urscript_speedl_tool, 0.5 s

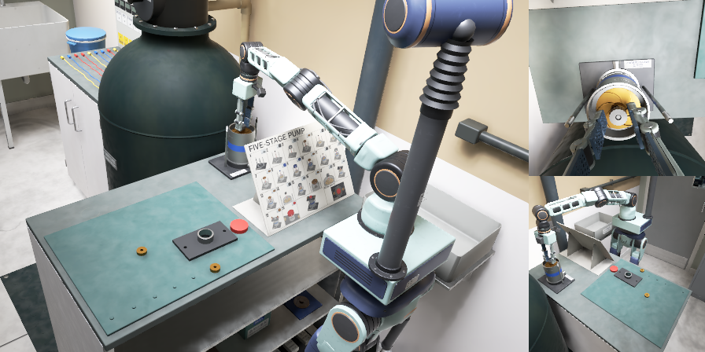R -14 791 1562, -5 100 7, -61 3 -79, 36. Base. Camera 974, 5 55 84, 100 -8 0

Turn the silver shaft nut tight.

speedl(in_tool([0.000, 0.000, 0.000, -0.02, 0.01, -0.81]), a=5)
rq_move(192)
set_base([0.000, 0.000, 0.000])
